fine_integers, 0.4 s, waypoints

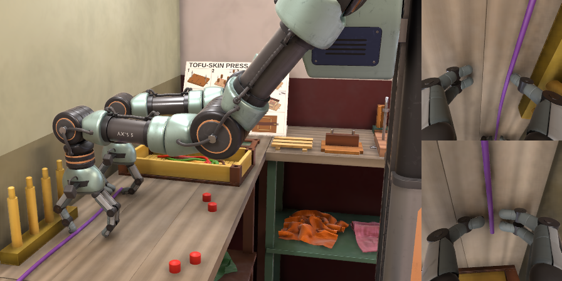R 604 -123 800, 9 1 -100, 99 6 9, 22, tips 0 -20 129, 12 19 131, -12 19 130. L 561 124 813, -5 -3 -100, 100 6 -5, 64, tips 0 41 140, 12 -40 141, -12 -40 141. Base. Camera 71 1040 1278, 23 -94 -26, -97 -23 0
60396,-12264,79993,21131,22436,991,2163,0,-1959,12869,1152,1922,13093,-1151,1907,13045,56121,12422,81323,-21419,-22825,869,6356,0,4065,13994,1151,-3993,14139,-1152,-4009,14113,0,0,0

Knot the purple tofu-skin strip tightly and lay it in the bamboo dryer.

60312,-12304,79479,21100,22441,1060,919,0,-1438,12965,1152,944,13077,-1151,939,13048,54033,12566,81035,-21235,-22825,1699,6356,0,4092,13968,1151,-3984,14148,-1151,-4005,14121,-6,-18,2
